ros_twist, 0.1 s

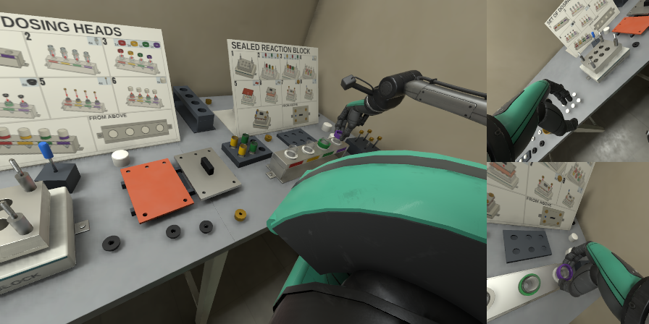R 181 -757 100, 0 0 -100, 43 -90 0, 30, tips 15 24 124, 23 69 125, 6 69 125, -10 43 56, -22 42 51. L 413 261 224, 0 0 -100, -83 56 0, 37, tips 15 -21 124, 23 -73 126, 6 -73 125, -10 -40 66, -22 -39 60. Base. Head -55 32. Camera 153 -73 391, 35 -69 -63, -80 -57 19

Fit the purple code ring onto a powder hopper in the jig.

right_twist: {linear: {x: 0.000, y: 0.000, z: -0.025}, angular: {x: 0.00, y: 0.00, z: 0.00}}
right_gripper: {position: 0.015}
right_thumb: {thumb_x: 0.000, thumb_y: 0.000, thumb_z: 0.000}
right_index: {index_x: 0.000, index_y: 0.000, index_z: 0.000}
right_middle: {middle_x: 0.000, middle_y: 0.000, middle_z: 0.000}
right_ring: {ring_x: 0.000, ring_y: 0.000, ring_z: 0.000}
right_little: {little_x: 0.000, little_y: 0.000, little_z: 0.000}
left_twist: {linear: {x: 0.000, y: 0.000, z: 0.000}, angular: {x: 0.00, y: 0.00, z: 0.00}}
left_gripper: {position: 0.038}
left_thumb: {thumb_x: 0.000, thumb_y: 0.000, thumb_z: 0.000}
left_index: {index_x: 0.000, index_y: 0.000, index_z: 0.000}
left_middle: {middle_x: 0.000, middle_y: 0.000, middle_z: 0.000}
left_ring: {ring_x: 0.000, ring_y: 0.000, ring_z: 0.000}
left_little: {little_x: 0.000, little_y: 0.000, little_z: 0.000}
cmd_vel: {linear: {x: 0.000, y: 0.000}, angular: {z: 0.00}}
head: {pan: 0.00, tilt: 0.00}
